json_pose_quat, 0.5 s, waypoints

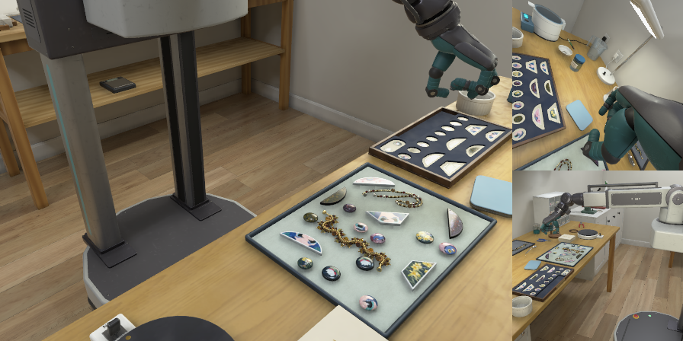R 708 168 941, 1 1 -100, 77 64 1, 13, tips 17 25 104, 17 70 105, 6 36 87, -9 31 78, -18 32 70. Base. Camera 989 -554 1234, -63 57 -53, 67 74 0
{"arm": {"position": [0.708, 0.168, 0.941], "rotation": [0.002, 0.425, 0.905, 0.005], "gripper": 0.013, "thumb": [0.017, 0.025, 0.104], "index": [0.017, 0.070, 0.105], "middle": [0.006, 0.036, 0.087], "ring": [-0.009, 0.031, 0.078], "little": [-0.018, 0.032, 0.070]}, "base": [0.000, 0.000, 0.000]}

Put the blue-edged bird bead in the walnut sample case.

{"arm": {"position": [0.734, -0.018, 0.960], "rotation": [0.001, 0.365, 0.931, 0.002], "thumb": [0.018, 0.025, 0.104], "index": [0.018, 0.071, 0.105], "little": [-0.018, 0.032, 0.071]}}
